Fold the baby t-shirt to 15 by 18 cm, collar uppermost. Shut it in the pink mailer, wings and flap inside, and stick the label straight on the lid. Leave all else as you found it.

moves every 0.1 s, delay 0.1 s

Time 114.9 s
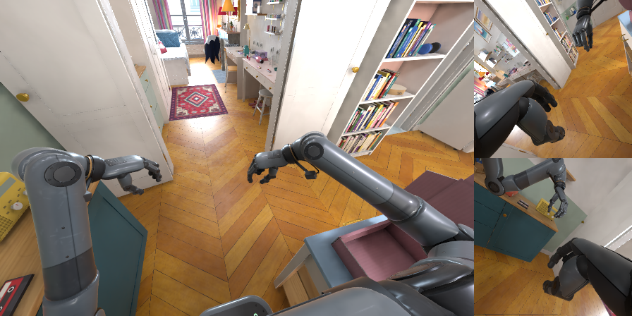C543 R524615342476597502404476512014t517526623i525567625m506544575r487540567e617591275 L436602328509599511440514421042t517482624i526424624m506424625r485424621e426622244 E486543

B499500492
B500500484
B500500476
R501501501 B500500469
L501500500 B500500463
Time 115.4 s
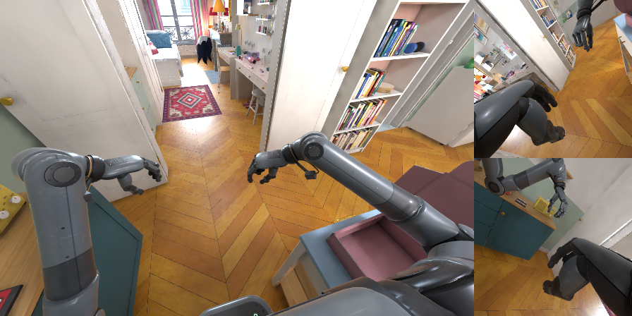C543 R524615342476597503404476512014t517526623i525567625m506544575r487540567e617591277 L436602328509599512441515421042t517482624i526424624m506424625r485424621e425622243 E486543

B500500458
R501500500 L501499500 B500500452
B500500447
R501500500 B500500441
B500500436
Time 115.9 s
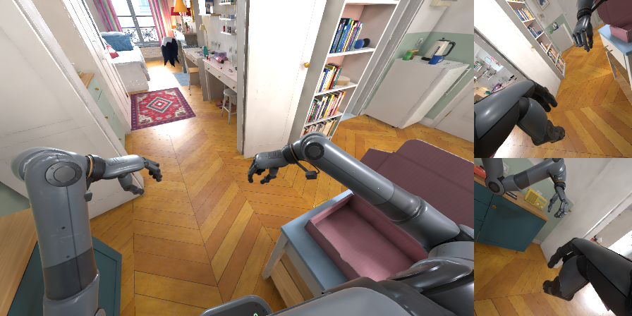C543 R524615342476597503404476512014t517526623i525567625m506544575r487540567e616591278 L436602328509599512440515421042t517482624i526424624m506424625r485424621e425622243 E486543

B500500431
L501500500 B500500428
B500500424
B500500421
B500500418
